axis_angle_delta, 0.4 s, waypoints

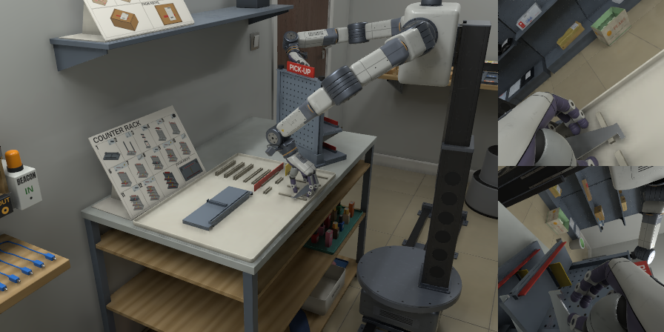R 574 -78 273, 11 52 -84, -90 42 14, 13, tips 15 33 125, 23 61 125, 6 61 125, -10 40 66, -22 39 60. L 377 449 18, 0 0 -100, 99 -12 0, 38, tips 15 -20 124, 23 -74 125, 6 -72 125, -10 -40 66, -21 -39 60. Base. Camera -59 1928 791, 37 -84 -40, -92 -39 -2

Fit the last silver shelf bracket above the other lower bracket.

right position: 0.0 0.0 0.0; gripper: 1.3; thumb: 0.0 0.1 0.0; index: 0.0 0.0 0.0; middle: 0.0 0.0 0.0; ring: 0.0 0.0 0.0; little: 0.0 0.0 0.0
left position: 0.0 0.0 -0.1; gripper: 1.4; thumb: 0.0 -0.5 0.0; index: 0.0 0.7 0.0; middle: 0.0 0.9 0.0; ring: 0.0 0.0 0.0; little: 0.1 0.0 0.0
